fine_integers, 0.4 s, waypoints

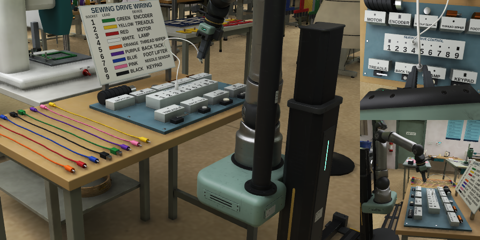R 388 -136 194, 29 11 -95, 20 -98 -5, 12. Base. Camera -643 1134 539, 63 -70 -34, -74 -67 1
38784,-13580,19423,-30126,-2973,-4613,1211,0,0,0

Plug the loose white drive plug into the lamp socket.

36438,-19181,18424,-27960,-7110,-7753,16,-1,3,0
